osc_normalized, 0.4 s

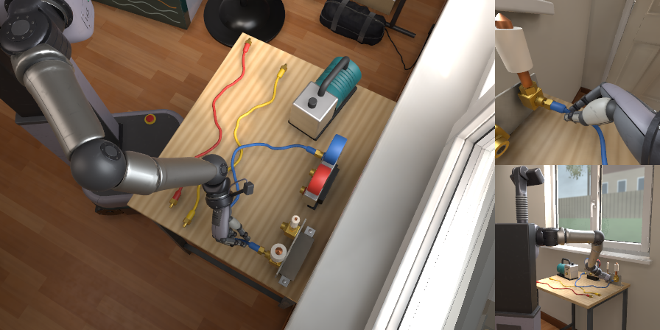R 425 -503 60, 58 -35 -73, -56 -83 -5, 0, tips 13 29 106, 14 45 106, 6 38 53, -8 36 46. Base. Camera 441 -689 1101, 1 35 -94, 100 -9 -2

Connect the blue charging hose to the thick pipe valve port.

[0.006, -0.003, 0.000, -0.047, -0.062, -0.001, 1.00, 0.007, 0.033, -0.032, 0.012, -0.036, -0.030, 0.000, 0.000, 0.000, 0.000, 0.000, 0.000, 0.000, 0.000, 0.000]
